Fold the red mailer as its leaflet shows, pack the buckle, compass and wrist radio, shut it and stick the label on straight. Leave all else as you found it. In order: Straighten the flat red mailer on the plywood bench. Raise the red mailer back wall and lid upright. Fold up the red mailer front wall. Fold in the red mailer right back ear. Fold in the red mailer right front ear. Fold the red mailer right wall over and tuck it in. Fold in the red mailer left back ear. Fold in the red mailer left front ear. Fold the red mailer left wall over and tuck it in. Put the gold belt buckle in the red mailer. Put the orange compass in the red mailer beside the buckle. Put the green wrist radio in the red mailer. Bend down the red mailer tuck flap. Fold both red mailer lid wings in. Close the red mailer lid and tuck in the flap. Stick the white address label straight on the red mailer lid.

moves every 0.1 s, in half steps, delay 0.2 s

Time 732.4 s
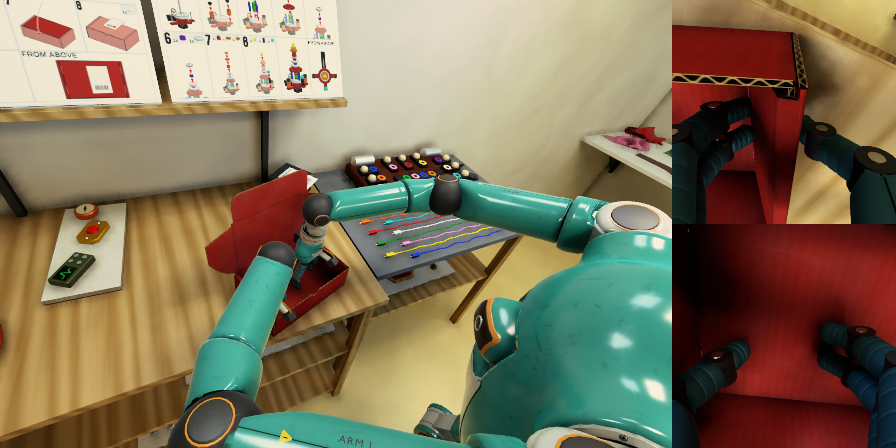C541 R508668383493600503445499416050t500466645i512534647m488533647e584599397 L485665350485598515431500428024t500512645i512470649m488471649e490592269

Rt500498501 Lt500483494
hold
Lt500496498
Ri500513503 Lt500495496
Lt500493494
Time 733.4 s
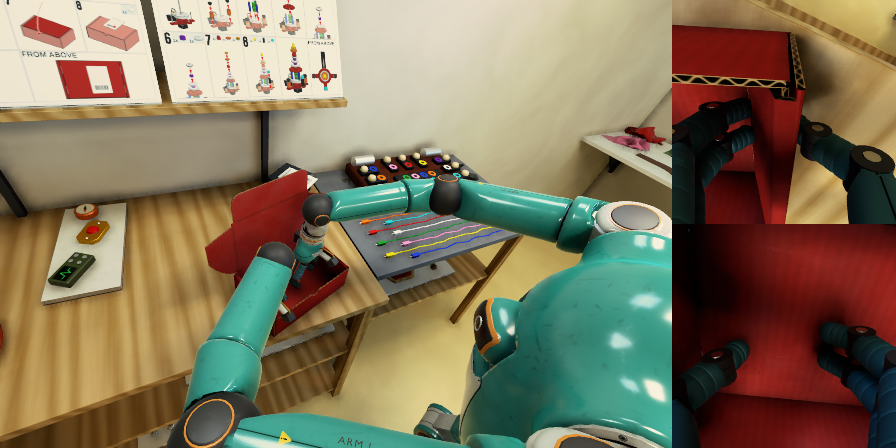C541 R508668383493600503445499416050t500466646i512534647m488533647e584599397 L484665350485598515431500427021t500509645i512470647m488472648e490592269

L498494502i500518495m500520494
L502490504t500480488i500512497
Ri500513502 Lt500480488i500508498
hold
Li500509497m500513496
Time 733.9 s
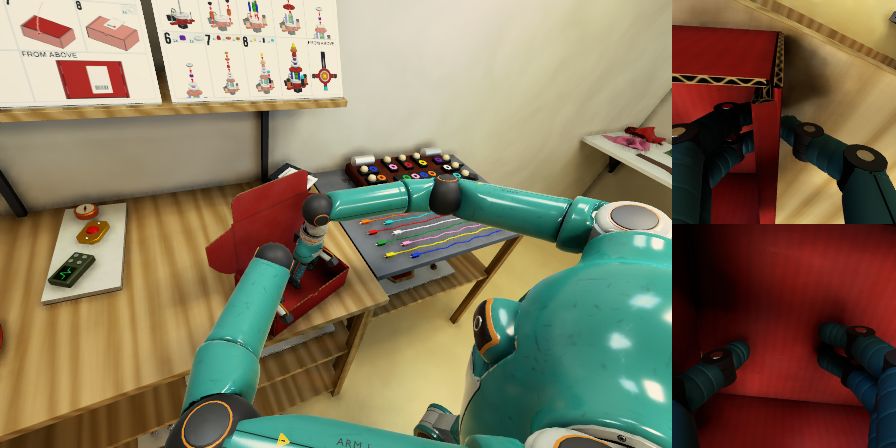C541 R508668383493600502445498416050t500466645i512533647m488533647e585599397 L483665349485598514431499427004t500503643i512482645m488482645e490592269

Lt500480488
hold
Rt500500501
Ri500513503
hold
R506518500t500495500i500517502m500505500 L502492508t500482489i500508498m500512496
R504496498t500490500i500522501m500508500 L502494508t500484491i500506499m500510497
R504464498t500489499i500524501 L502496508t500486492i500505499m500509497
R500422498i500518499 L502500504t500487493i500504499
R492396496498502502500t500499500i500495499 L502506500m500509497
R463410486486512509500t500502500i500487499 Lt500488493
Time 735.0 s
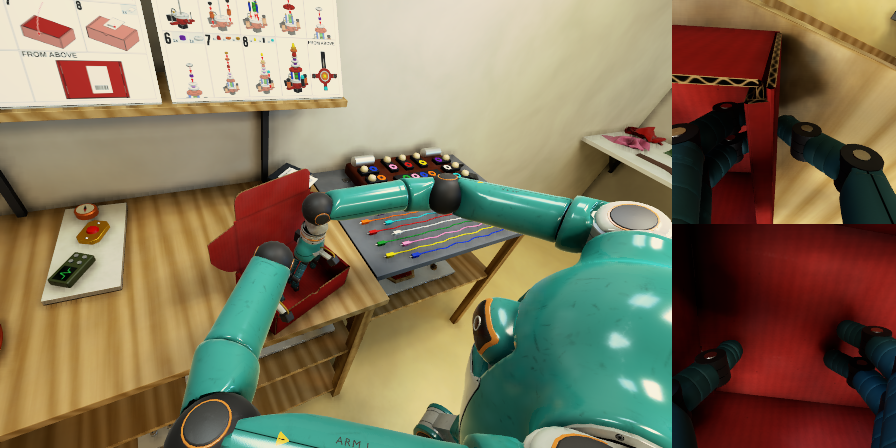C541 R509665383495600504445500416069t500458646i512551648m488539647e585597398 L483664350485598514431500428004t500502643i512480646m488480646e490592269

R433436475475522515500i500487499 Lm500509498
R416464464471526517500i500492500 Lt500489494i500505499
R414488458473522517500 Lm500508498
R426506456483514511500i500498500 Lm500510497
R442520459
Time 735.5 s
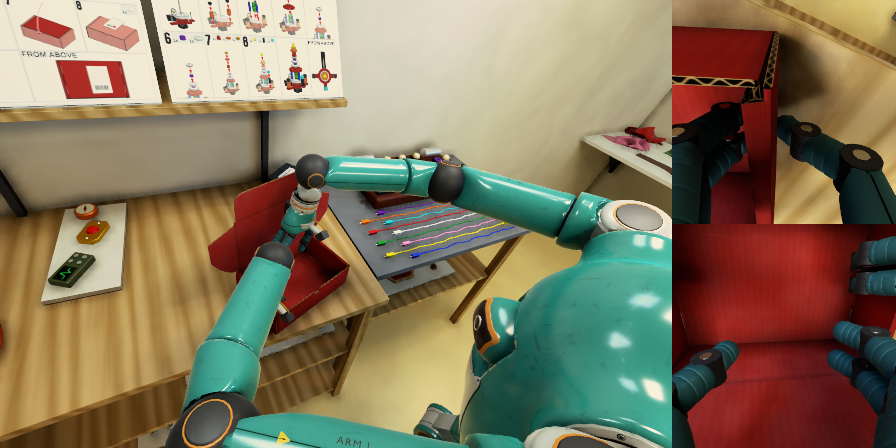C541 R496644378485598490435483426067t500457645i512543647m488540646e579589394 L484665350485598514431500427005t500501643i512479646m488480647e490592269

R462532470
R479540483
R492528494
hold
hold
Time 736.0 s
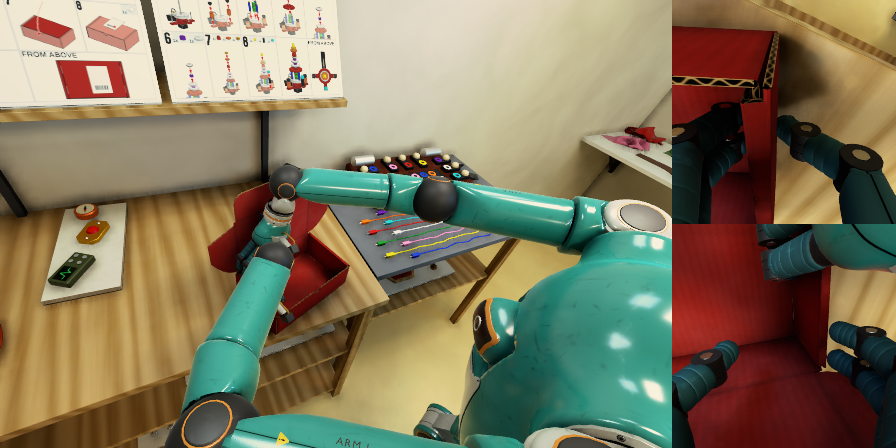C541 R482649368480597484432474432066t500458645i512541647m488540646e569588375 L484665350485598514431500428005t500501643i512479646m488480647e490592269

hold
hold
hold
L502502498
hold
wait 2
